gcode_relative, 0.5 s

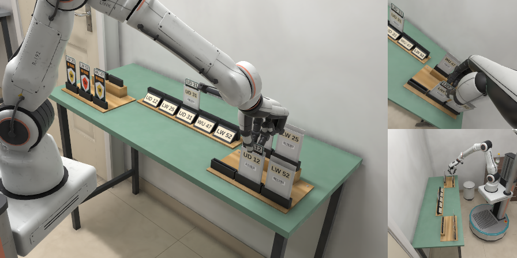R 407 -489 160, 11 -3 -99, 96 -25 11, 16, tips 21 48 176, 33 85 178, 8 86 178, -14 56 87, -30 54 80. Base. Camera -580 -690 770, 81 32 -50, 39 -92 5

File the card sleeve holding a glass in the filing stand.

G91 G1 X-0.7 Y-0.7 Z-24.2 A0.2 B1.5 C-3.1 S17.0
M100 (ring) 0.2 -0.6 3.1
M100 (little) -0.6 0.4 3.2
